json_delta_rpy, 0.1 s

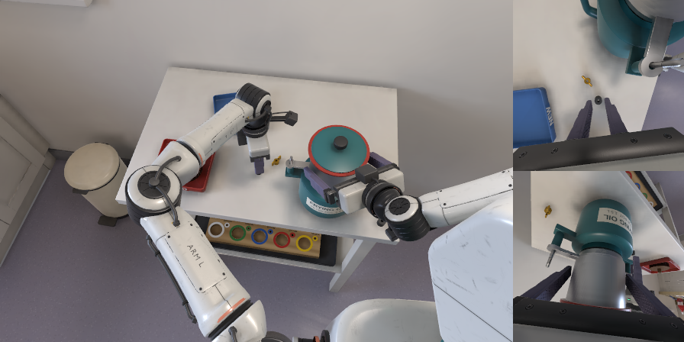R 488 125 163, 73 38 -57, -46 89 0, 128. L 541 317 47, 0 0 -100, -96 -26 0, 30. Base. Camera 49 233 890, 48 9 -87, 10 -99 -5

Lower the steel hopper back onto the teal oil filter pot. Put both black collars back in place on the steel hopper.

{"right": {"position": {"x": -13.6, "y": -7.1, "z": 10.1}}}
